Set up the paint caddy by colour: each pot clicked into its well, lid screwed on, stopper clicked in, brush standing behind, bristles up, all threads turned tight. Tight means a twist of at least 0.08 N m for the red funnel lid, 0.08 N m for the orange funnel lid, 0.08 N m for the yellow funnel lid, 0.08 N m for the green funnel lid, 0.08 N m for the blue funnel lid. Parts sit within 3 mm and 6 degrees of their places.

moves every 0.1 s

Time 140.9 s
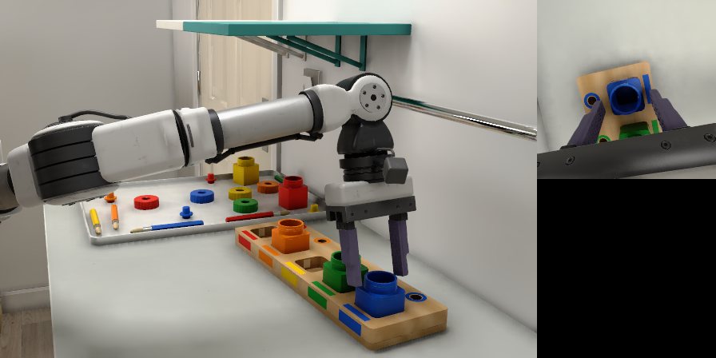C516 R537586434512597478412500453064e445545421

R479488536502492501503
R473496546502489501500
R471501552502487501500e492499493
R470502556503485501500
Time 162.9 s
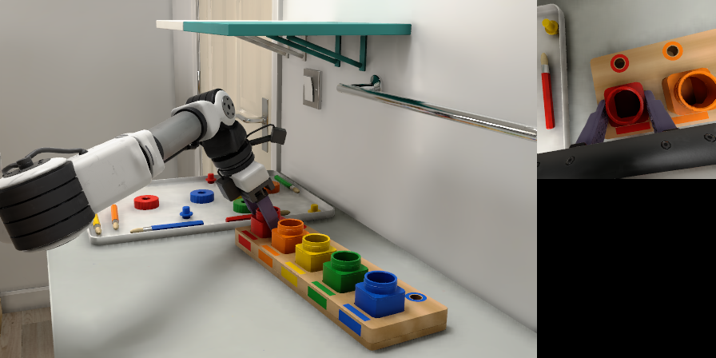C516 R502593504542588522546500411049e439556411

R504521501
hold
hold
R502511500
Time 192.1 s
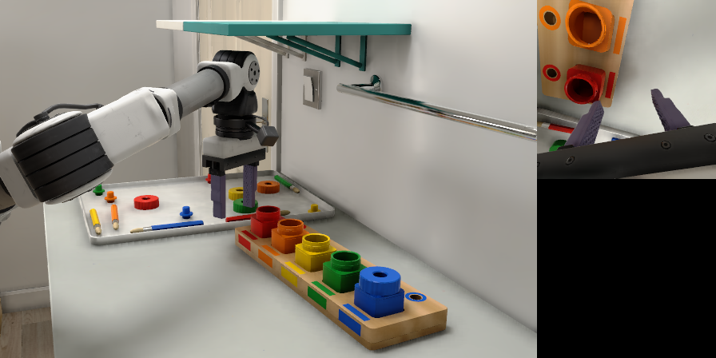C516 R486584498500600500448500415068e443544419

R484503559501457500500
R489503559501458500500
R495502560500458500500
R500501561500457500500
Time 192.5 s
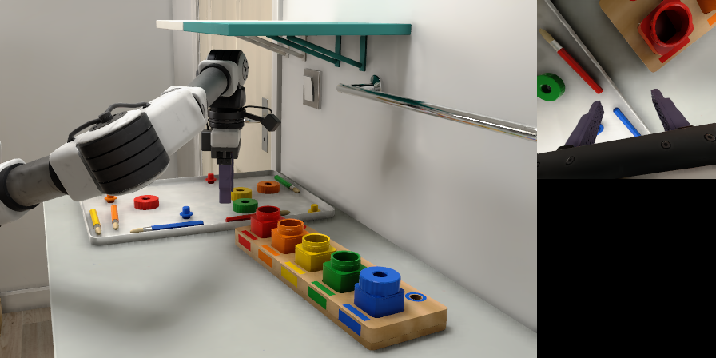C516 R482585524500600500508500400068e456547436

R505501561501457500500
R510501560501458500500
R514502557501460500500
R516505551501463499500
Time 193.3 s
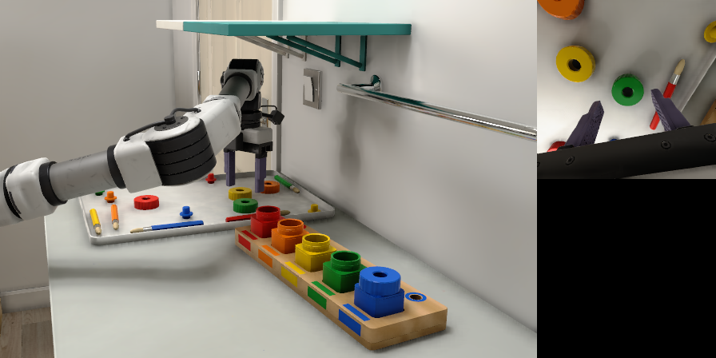C516 R489593557500600499579500439068e468554472

R501507499501500500500
R501502499
R500500500
hold
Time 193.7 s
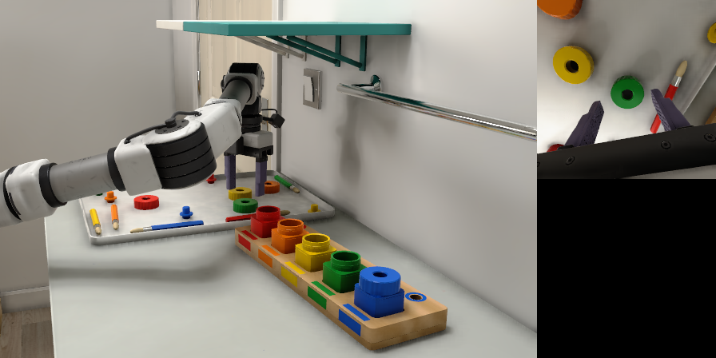C516 R489594557500600500579500439068e468555471

R500501500
R500504499
R500509499
R500515499
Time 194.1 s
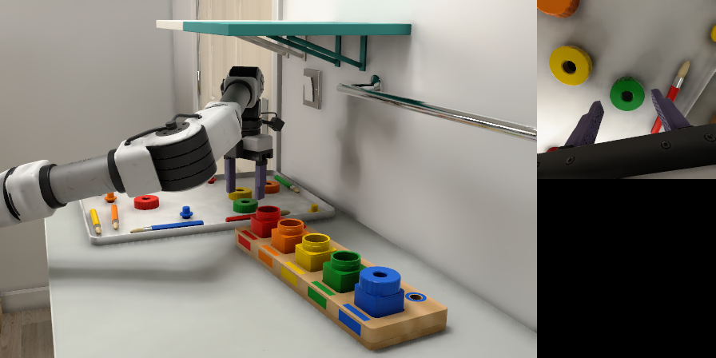C516 R489596557500600500579500439068e469556471

R500518500
R500516500
R500510500
R500505499
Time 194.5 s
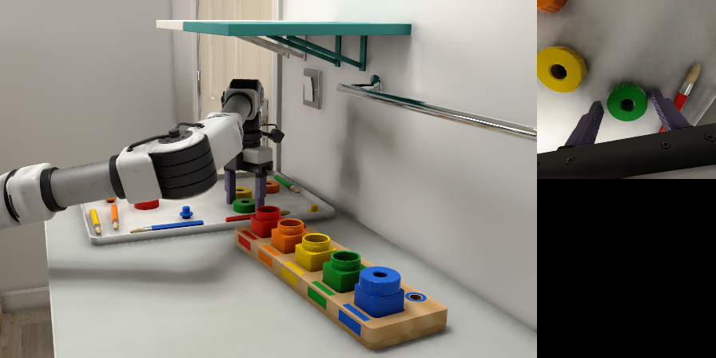C516 R489602557500600500579500439068e469559470

hold
hold
R500500500500500500480
hold
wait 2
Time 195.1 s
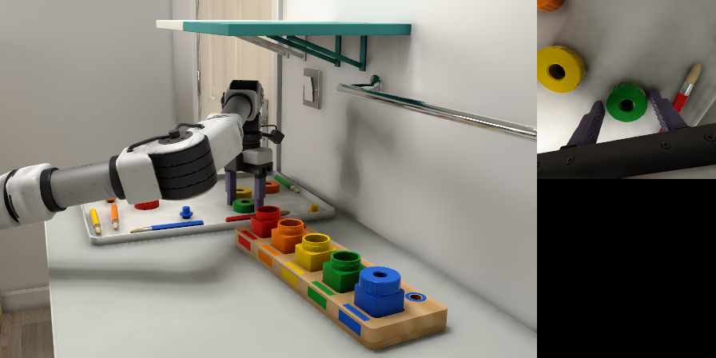C516 R489602557500600500579500439057e469559470

hold
hold
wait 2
R500494500500500500505
R500487499
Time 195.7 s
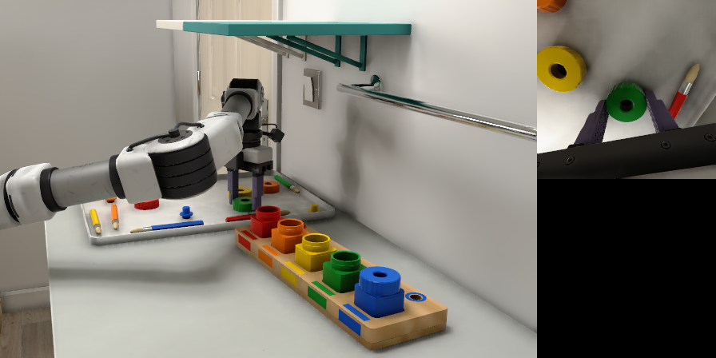C516 R489601557500600500579500439052e469558470

R498480493
R495477483
R490480468500498500500e491482468
R486486455500495500500e487483455
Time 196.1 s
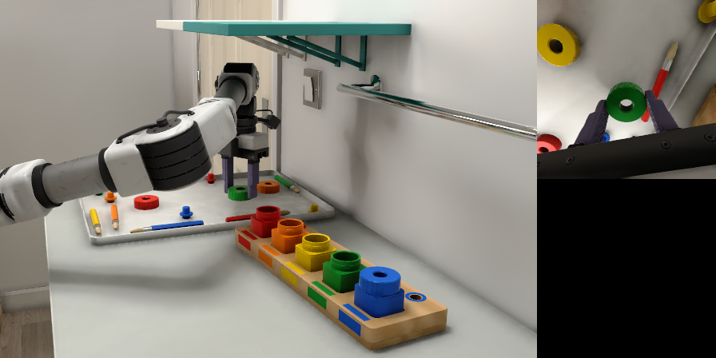C516 R486592547501600500580500440052e467553463

R485489446500486501500
R487492442500477501500
R491493441500468501500e477496445
R494493440499463501500e474495448
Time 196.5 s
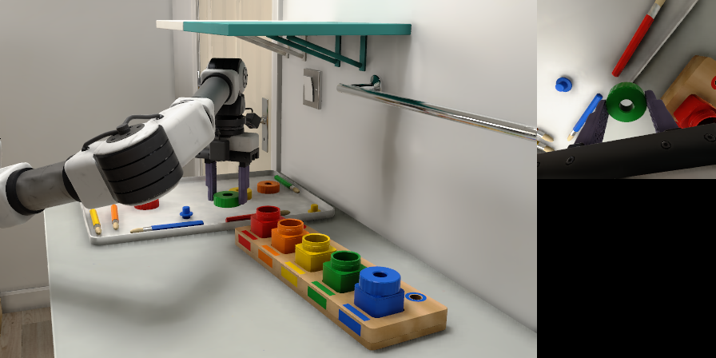C516 R482589523501600501596500473052e460551440

R499493440500459501500e470495451
R504495440500458501500e468496454
R510495441500457501500e469498460
R515494443500457500500e470498466
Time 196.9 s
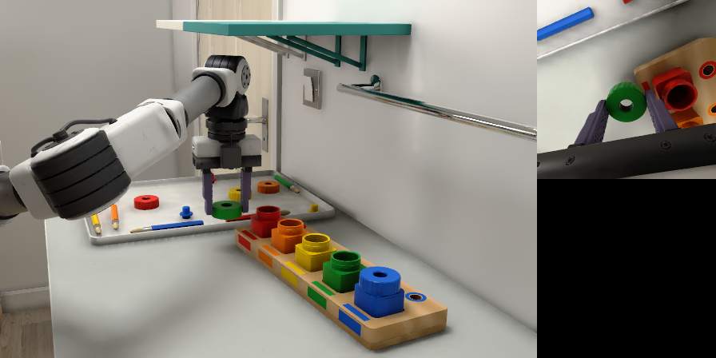C516 R484586498500600500594500534052e447549421

R522495445501457500500e473498473
R527494446500457500500e478497480
R532494449500457500500e486499488
R536494453500456499500e492497494
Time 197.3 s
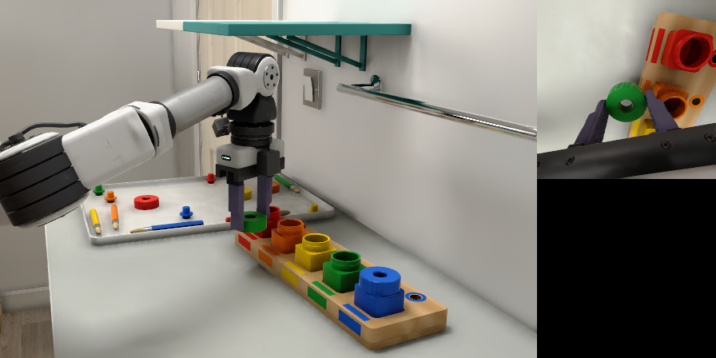C516 R496584476499600501557500582052e438549412

R541494456500457499500e501502500
R545494459500459499500e506498506
R548495462500464500500e511494513
R549494466499471499500e516495518
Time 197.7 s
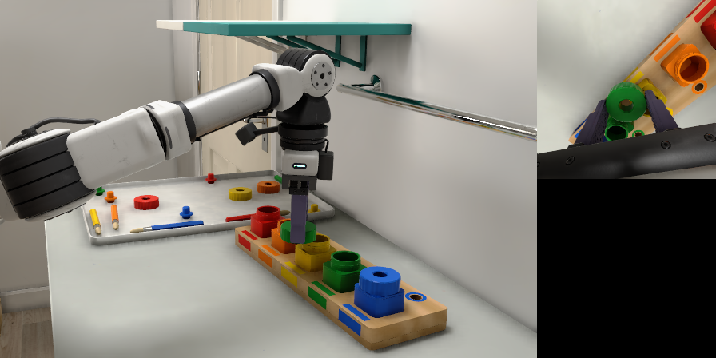C516 R515581458499600501505499600052e440548414

R544496472499479499500
R537501478499487499500
R525505487499493499500
R513506495500497499500
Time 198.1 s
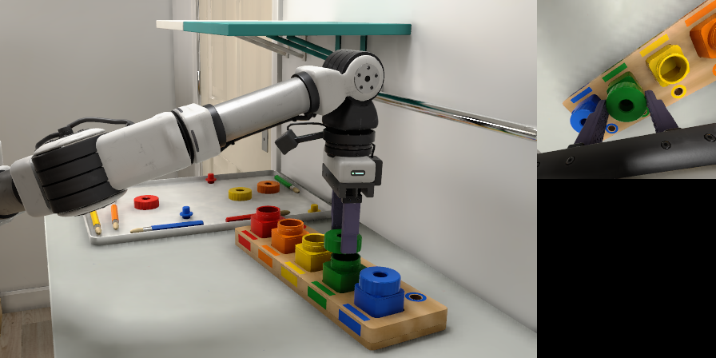C516 R528582450499600500488500599052e447549421

R505504499500499499500
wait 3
R500500501
hold
R500500501
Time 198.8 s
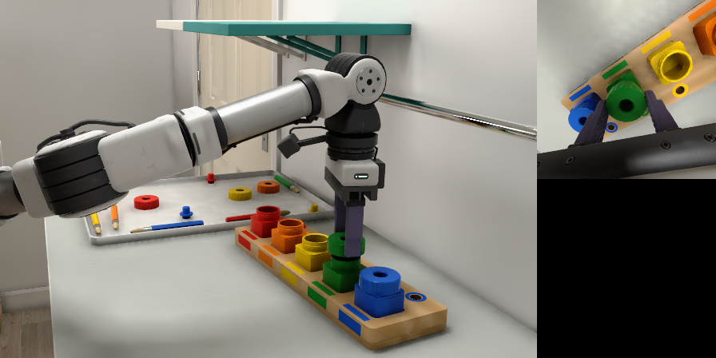C516 R529583450500600500488500599052e447550421

R500500501
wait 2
R500501500500499500500
R500502500
R500505499500498500500
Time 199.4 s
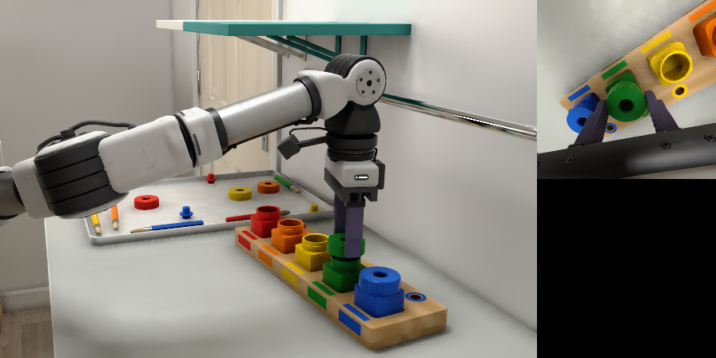C516 R529584451500600500487500599052e447550421

R500507499
R500509500
R500509500
R500507500
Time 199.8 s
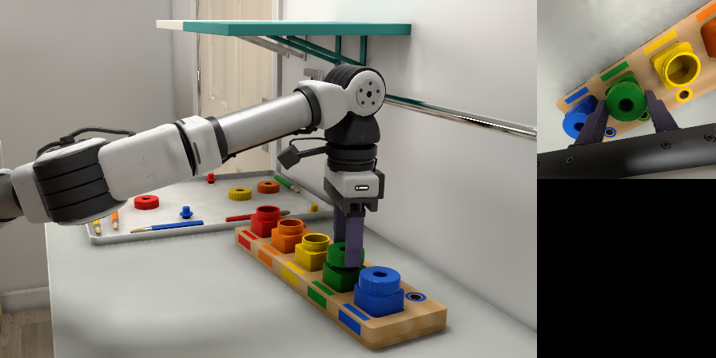C516 R529587450500600500485500599052e447552420

R500505500500502500500
R499504500500513500500
R499504500500527500500
R499504500500541500500
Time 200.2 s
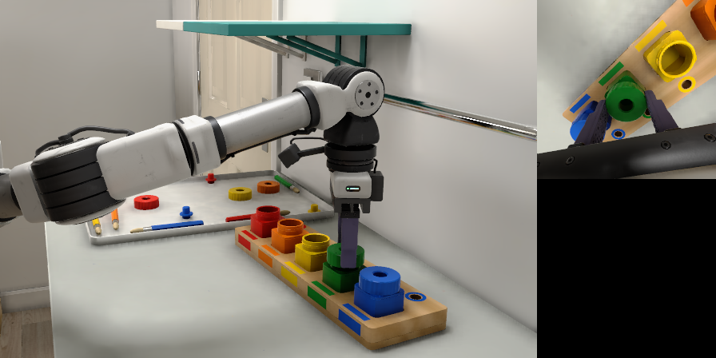C516 R529587450501600500512500599052e447551420

R499504500500551500500
R499504500500556501500
R499504500500557501500
R499504500500557501500
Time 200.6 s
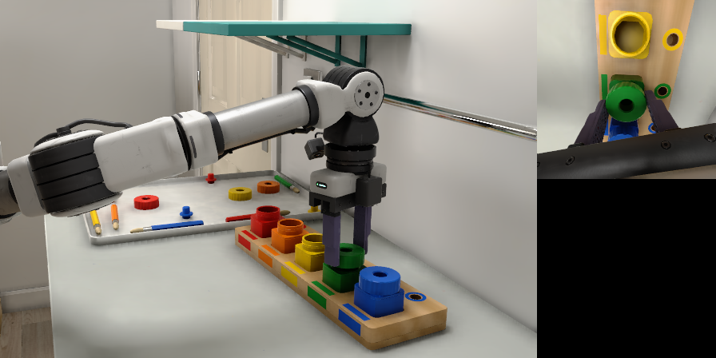C516 R529587450501600500579500561052e446549420

R499504501500556501500
R499504501500556500500
R499504501500557500500
R500504501501557500500
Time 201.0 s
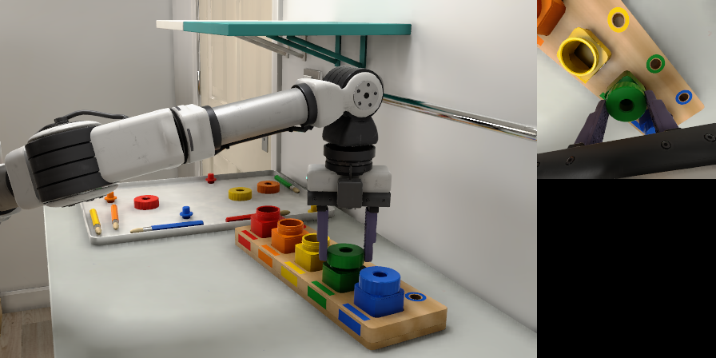C516 R529587450500600500599500484052e445547420

R500504500500557500500
R500504500500557500500
R500504500500556500500
R501503500500556500500
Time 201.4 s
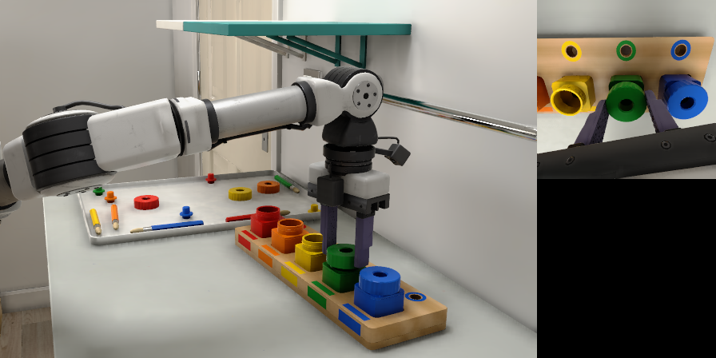C516 R528587451500600500556500417051e444544421

R501503500500557500500
R501503499500557500500
R500503499500557500500e499500499
R500503500500557500500
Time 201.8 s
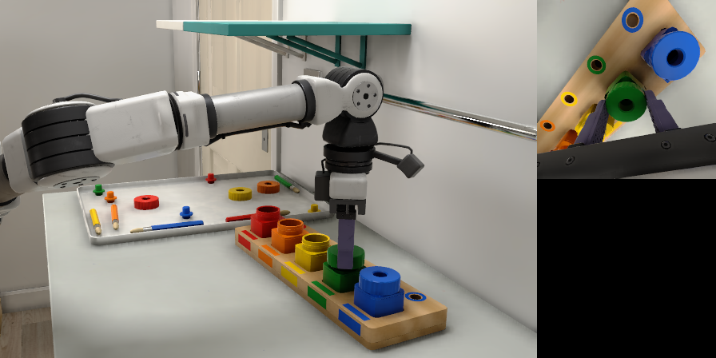C516 R529587451500600500478500402051e444541422

R500503499500557500500
R500503499500556500500e500501499
R501503499500556500500e501505498
R501503499500557500500
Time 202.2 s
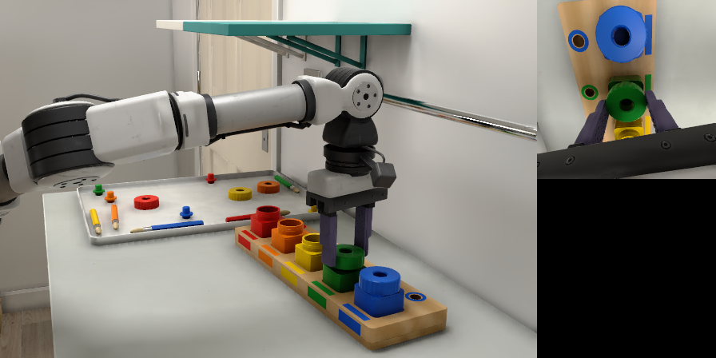C516 R529588451500600500414500449051e444541422

R500503499500557500500e500501499
R500503499500557500500e501504498
R500503499500557500500
R500503498500557500500
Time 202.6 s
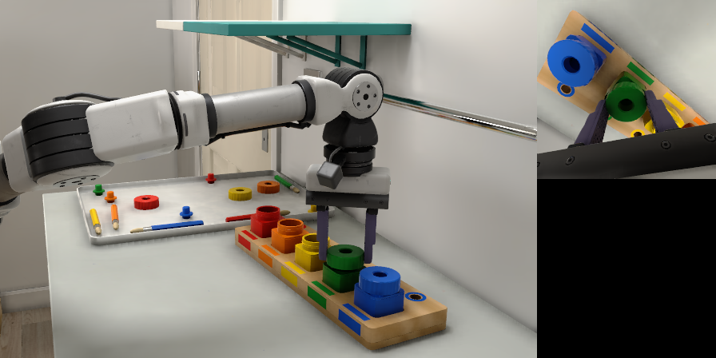C516 R529588451501600500404500528051e443541422

R500503498500555500500
R500503498500548501500
R500503498499537501500
R499503499499522501500
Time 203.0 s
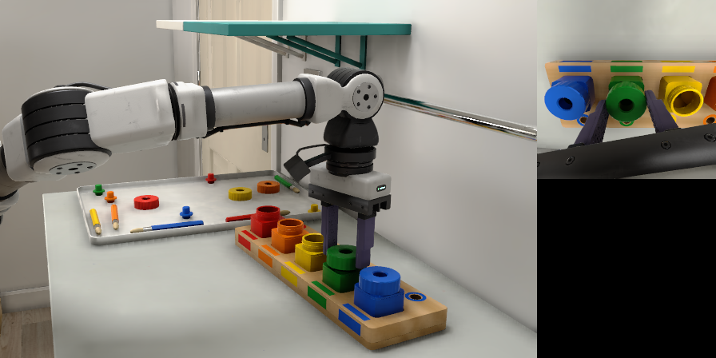C516 R529588451500600500438500578051e443538423

R499502499
hold
hold
R499502499500500500511
hold
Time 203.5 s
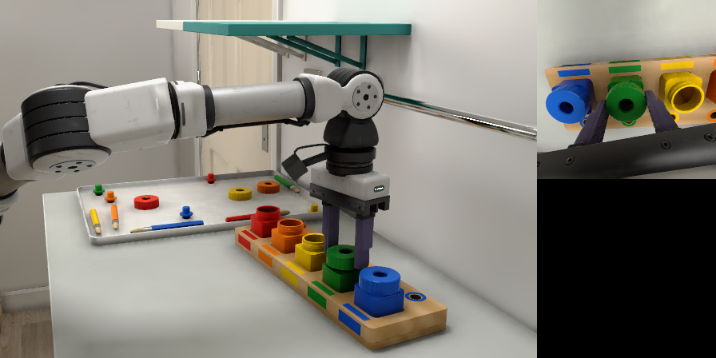C516 R529588451500600500440500580051e442537423

hold
hold
R500502499
hold
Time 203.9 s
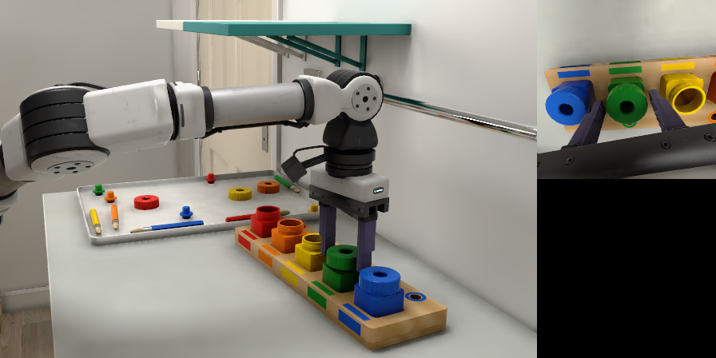C516 R529588450500600500440500580062e442537423

R500500500500493500500
R500500500500481500500
R500500500500467500500
R500500501500455500500
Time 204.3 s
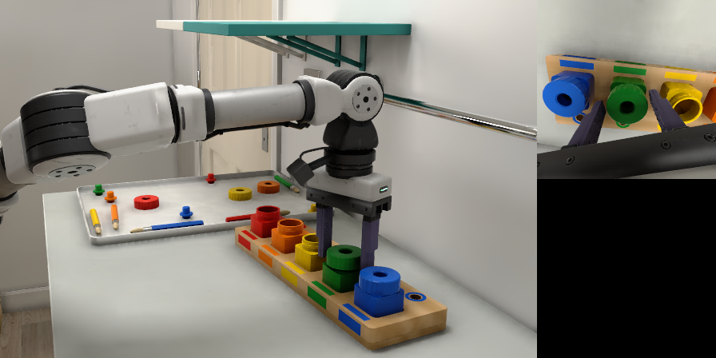C516 R529588450500600500422500562062e443539422

R500499501500448500500
R500500500499446500500
R500500500500446500500
R500500500500446500500
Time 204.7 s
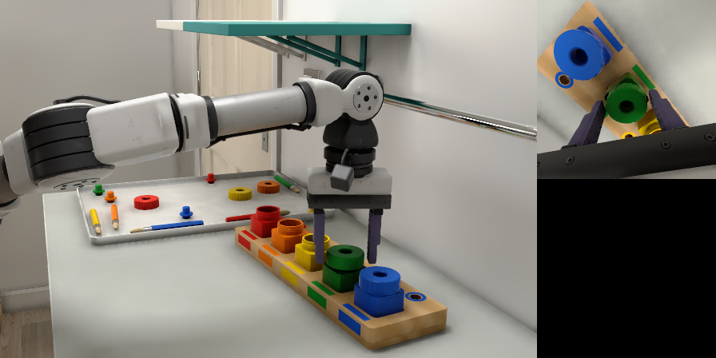C516 R529588451500600500401500490062e444542421

R500500500500446500500
R500499501500446500500
R500500500500446500500
R500500500500446500500
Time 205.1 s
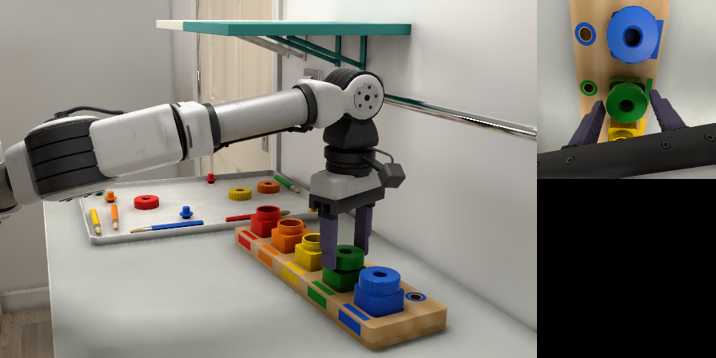C516 R529588451500600500437500422062e445545420

R500500500500447500500
R500500501500447500500
R500500500500446500500
R500499500500446500500
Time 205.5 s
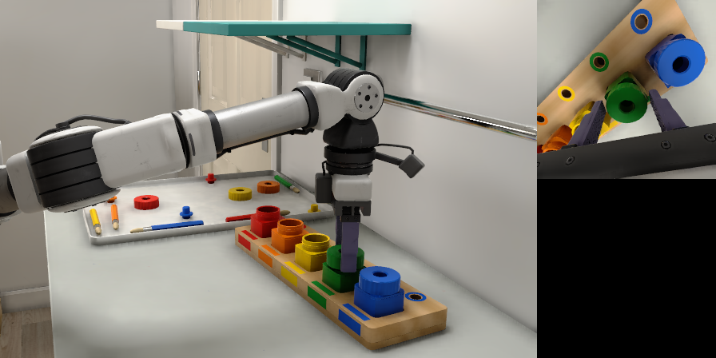C516 R529588450500600500510500400062e445548420

R500500500500446500500
R500500500500446500500
R500500501500451500500
R500500500500459500500
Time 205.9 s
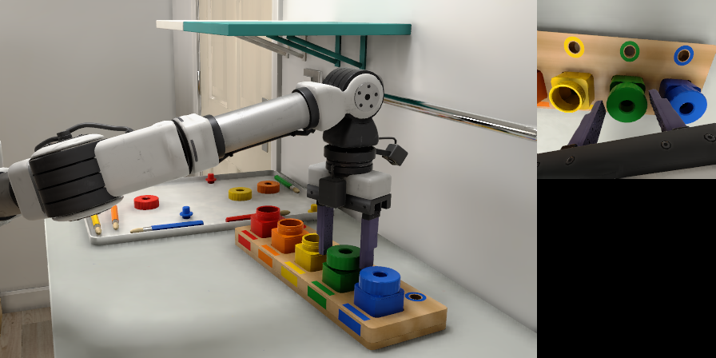C516 R529588450500600500576500435062e446550420

R500500500500472500486
R500500500500487500500
hold
hold
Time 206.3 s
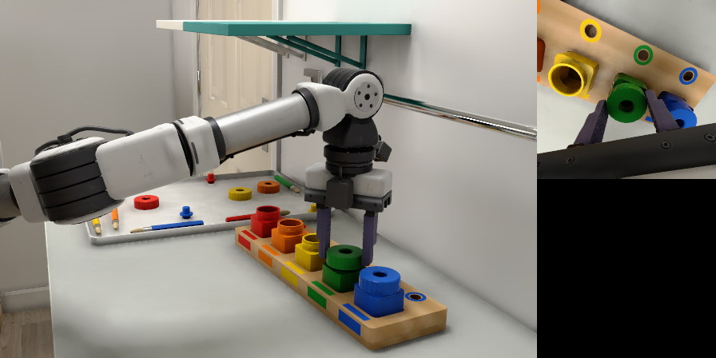C516 R529588450500600500590500456052e446551419

R500500500
hold
R500500500500507500496
R500500500500520500500
R500500500500534500500
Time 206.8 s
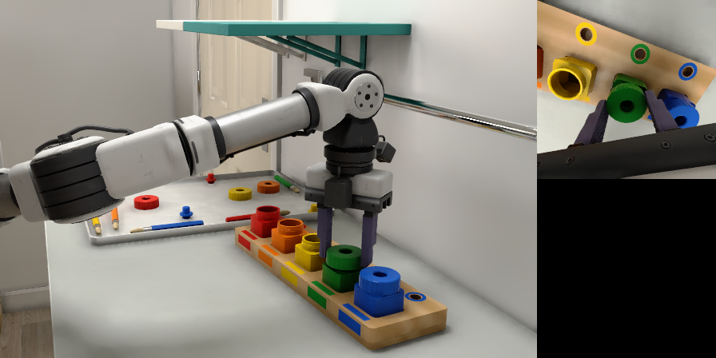C516 R529588450500600500583500445052e446551420

R500500500500545500500
R500501500500551500500
R500501500500553500500
R500501500500554500500
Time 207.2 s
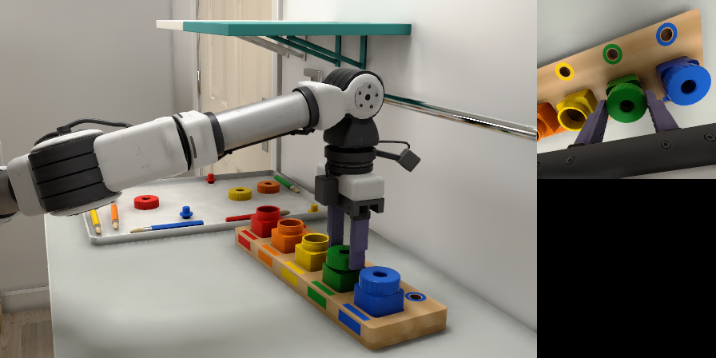C516 R529588450500600500528500404052e446549420

R500501500500554500500
R500501500500554500500
R500501500500554500500
R500502500500554500500
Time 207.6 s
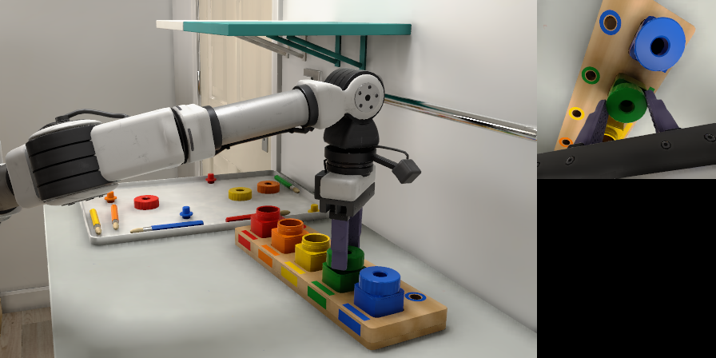C516 R529588450500600500451500413052e445546420

R500502500500554500500e498497500
R500502500500554500500
R500502500500554500500
R500502500500554500500
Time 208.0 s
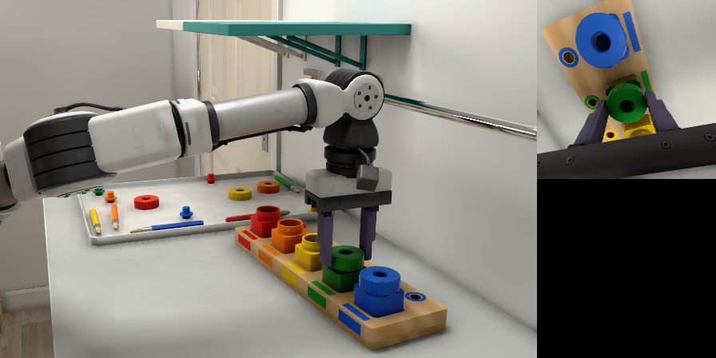C516 R529588450500600500404500473052e444543421

R500502500500554500500
R500502500500554500500
R500503500500554500500
R500503500500549500500
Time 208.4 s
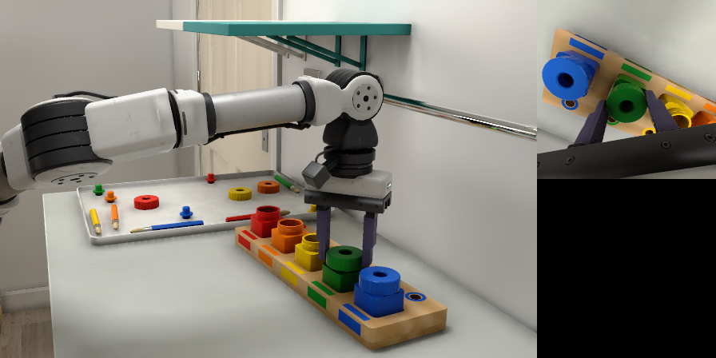C516 R529588450500600500413500549052e443540422

R500503500500540500500
R501503500500527500500
R501502500500513500500
hold
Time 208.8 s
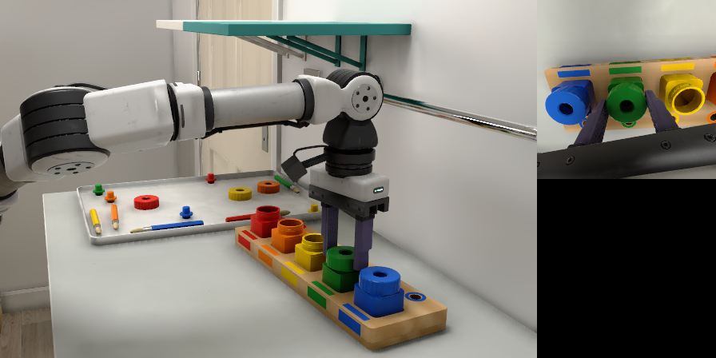C516 R529588451500600500440500580052e442538423

hold
R501502500500499500511
hold
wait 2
R500502500
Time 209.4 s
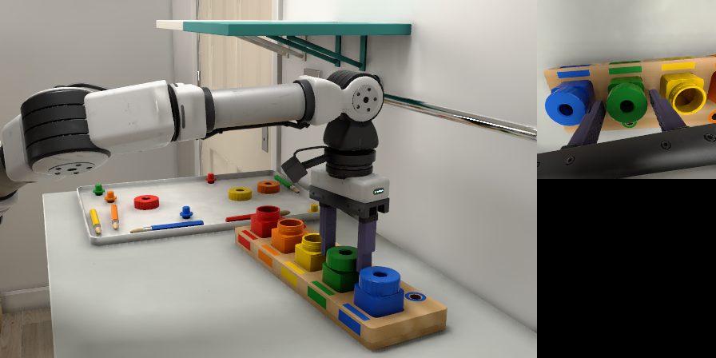C516 R529589451500600500440500580063e443538423

hold
R500500499500498500500
R500500500500486500500
R500500500500472500500
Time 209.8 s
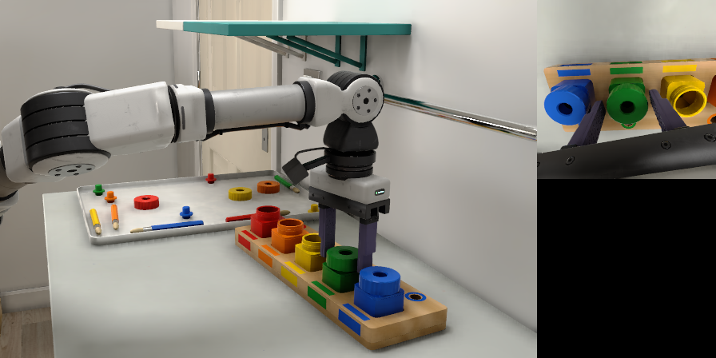C516 R529589450500600500434500575063e443538423

R500499500500458500500
R500499500500449500500
R500500500500444500500
R500500501500443500500
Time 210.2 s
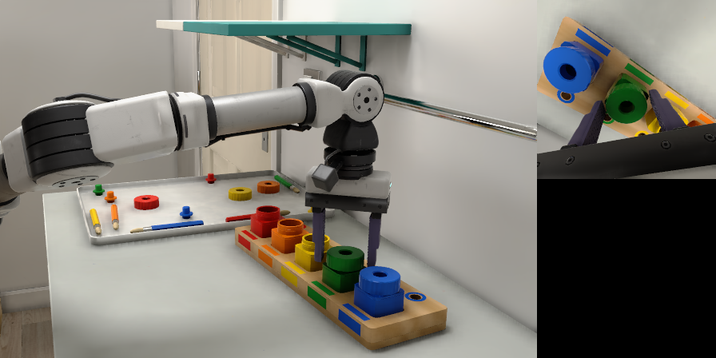C516 R529589450500600500401500515063e443541421

R500500501500443500500
R500500500500443500500
R500500500500443500500
R500500500500443500500
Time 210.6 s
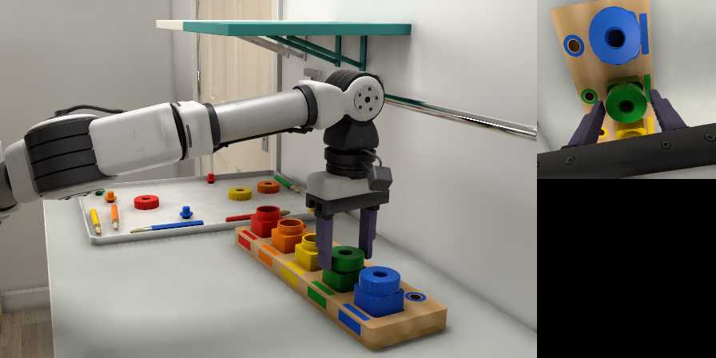C516 R529589450500600500422500438063e445545421

R501500501500443499500
R500500500500443500500
R500500500500443500500
R500499500500443500500
